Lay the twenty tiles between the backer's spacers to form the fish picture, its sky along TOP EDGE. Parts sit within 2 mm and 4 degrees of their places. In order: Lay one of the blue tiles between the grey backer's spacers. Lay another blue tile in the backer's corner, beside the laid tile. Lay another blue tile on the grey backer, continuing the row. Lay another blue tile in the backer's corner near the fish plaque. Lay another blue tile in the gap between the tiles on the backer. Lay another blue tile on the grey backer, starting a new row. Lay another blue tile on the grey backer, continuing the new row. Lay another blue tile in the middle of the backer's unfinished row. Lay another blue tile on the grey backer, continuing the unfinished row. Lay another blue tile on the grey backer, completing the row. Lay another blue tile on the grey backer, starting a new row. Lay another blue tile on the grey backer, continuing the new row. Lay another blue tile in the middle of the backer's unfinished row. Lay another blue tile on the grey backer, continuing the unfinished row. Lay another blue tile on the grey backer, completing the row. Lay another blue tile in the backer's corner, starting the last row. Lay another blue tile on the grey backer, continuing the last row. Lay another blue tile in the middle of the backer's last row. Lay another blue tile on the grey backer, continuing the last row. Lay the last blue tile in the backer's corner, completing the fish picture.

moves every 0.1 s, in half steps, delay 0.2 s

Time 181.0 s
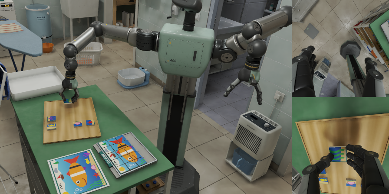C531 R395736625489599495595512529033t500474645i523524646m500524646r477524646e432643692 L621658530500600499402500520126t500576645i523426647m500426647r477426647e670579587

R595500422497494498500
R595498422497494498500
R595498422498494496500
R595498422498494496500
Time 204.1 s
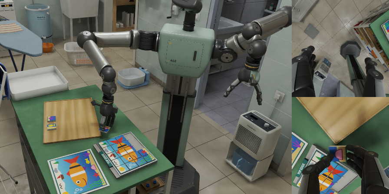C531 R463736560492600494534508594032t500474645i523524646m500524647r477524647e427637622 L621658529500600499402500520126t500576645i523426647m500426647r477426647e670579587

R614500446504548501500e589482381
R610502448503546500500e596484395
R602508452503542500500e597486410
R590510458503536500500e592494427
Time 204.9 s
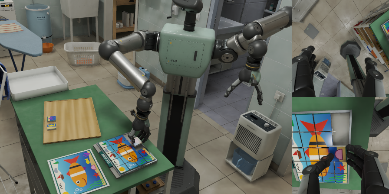C531 R505739540491599506580504560032t500474645i523524646m500524647r477524647e462632578 L622658529500600500402500520126t500576645i523426647m500426647r477426647e671579588

R502500501
hold
R500498503500500500500
hold
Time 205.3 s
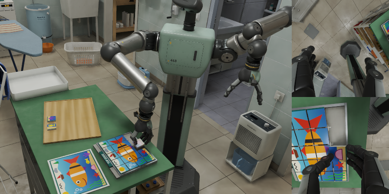C531 R508740538492600506583504555032t500474645i523524646m500524647r477524647e465634576 L622658529500600499402500520126t500576645i523426647m500426647r477426647e671579588

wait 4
R498498503
R495500504
hold
hold
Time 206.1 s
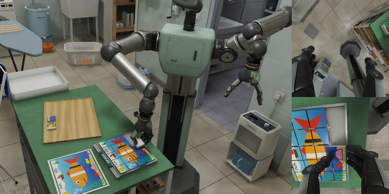C531 R508740538492599506583504555032t500474645i523524646m500524647r477524647e465634576 L622658529500600500402500520126t500576645i523426647m500426647r477426647e671579588

hold
R503508502500502503500
R503518502499502504500
R503520502
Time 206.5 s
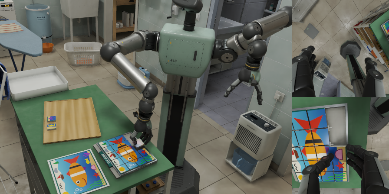C531 R508740538492599506583504555032t500474645i523524646m500524647r477524647e465634576 L622658529500600500402500520126t500576645i523426647m500426647r477426647e671579588

R500512500
R498506499
R498502499
R498500499
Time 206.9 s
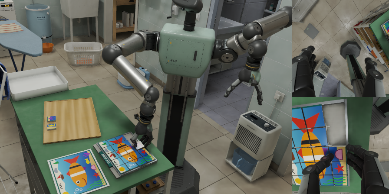C531 R508744538490599506584505555032t500474645i523524646m500524647r477524647e467636575 L622658529500600500402500520126t500576645i523426647m500426647r477426647e671579588

R500500497t500512497i500495499m500495499r500495499
Rt500504499i500498500m500498500r500498500
R498500499t500499500i500501500m500501500r500501500
hold
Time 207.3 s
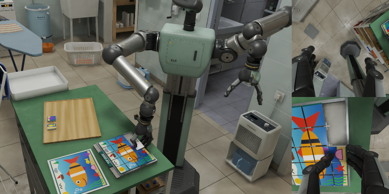C531 R508744538490599506583505555033t500474645i523524646m500524647r477524647e467636575 L622658529500600499402500520126t500576645i523426647m500426647r477426647e671579588

Rt500498500i500501500m500501500r500501500
Ri500501500m500501500r500501500
Rt500497500i500502500m500502500r500503500
hold
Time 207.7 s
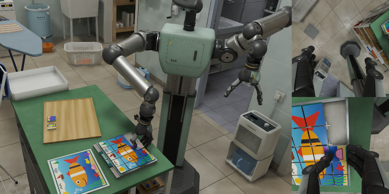C531 R508744537490599506583505555036t500472645i523525647m500526647r477525647e467636575 L622658529500600500402500520126t500576645i523426647m500426647r477426647e671579587

hold
hold
Rr500502501
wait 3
Rr500503501
hold
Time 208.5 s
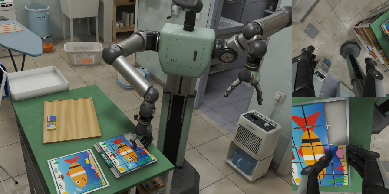C531 R508744537490599505584505555040t500470645i523527647m500527647r477527646e467636575 L622658529500600500402500520126t500576645i523426647m500426647r477426647e671579587

hold
hold
R500484503
R500472503500498500500
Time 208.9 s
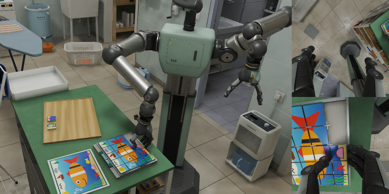C531 R508744537490599505584505555040t500470645i523527647m500527647r477527647e467636575 L622658529500600500402500520126t500576645i523426647m500426647r477426647e671579587

R498476503500486500500r500501500
R496490505500470497500r500499500
R496498505501448496500t500501500
R495498504500430493500e496482505
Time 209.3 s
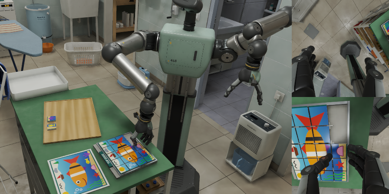C531 R508740537490599505579505561040t500470645i523527647m500527647r477529647e466634575 L622658529500600500402500520126t500576645i523426647m500426647r477426647e671579588

R495498504502416491500
R496498505502410491500
R496498505503408492500
R494498505505408494500e500482503
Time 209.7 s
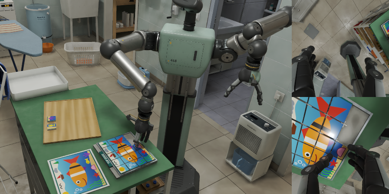C531 R508740538493600502544502590039t500471645i523527647m500527647r477528647e464630577 L622658529500600500402500520126t500576645i523426647m500426647r477426647e671579587

R496500505505414494500e504480501
R496500505506422495500
R496498505504442498500
R499498502503460500500e501502498
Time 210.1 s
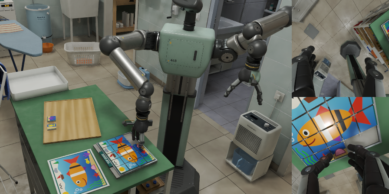C531 R507740538497600502471498596039t500471645i523527647m500527647r477528647e463626578 L622658529500600500402500520126t500576645i523426647m500426647r477426647e671579587

R500500503501478498500
R498500503501490498500e494514501
R498498503500496500500
hold
